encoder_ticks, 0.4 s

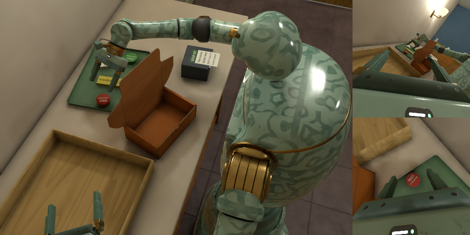R joints 74 24 -60 60 -104 74 -73, 650 -78 102, 20 70 -68, 96 -27 0, 79. L joints 1 60 29 95 -66 88 -76, 443 410 268, 48 -87 -7, -83 -48 29, 110. Torso joints 322. Base. Camera 107 622 1071, 19 -55 -82, -94 -34 0
2886,2318,1360,2732,868,2886,1218,79,2055,2732,2374,3131,1295,3045,1179,110,322,0,0,2048

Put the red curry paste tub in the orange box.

2874,2306,1357,2712,870,2876,1207,75,2055,2732,2374,3131,1295,3045,1179,110,322,0,0,2048
